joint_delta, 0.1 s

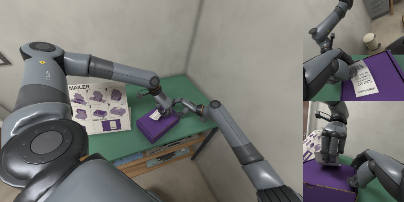R joints 45 15 -40 70 104 -48 -39, 568 161 97, -26 64 -72, 42 75 52, 36, tips 17 21 123, 26 73 125, 6 74 124, -15 73 121. L joints 78 85 -89 120 117 -44 -53, 486 201 123, 5 8 -100, -5 100 8, 0, tips 17 -44 122, 25 -58 124, 6 -59 123, -13 -42 57. Torso joints 711. Base. Head 32 45. Camera 118 42 618, 60 37 -71, 53 -85 0

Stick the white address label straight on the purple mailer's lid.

R498495500490501499490510t497491500i500500500m500500500r500500500 L511500490502492499508500t500498499i500501500m500500500r500500500 B500500500
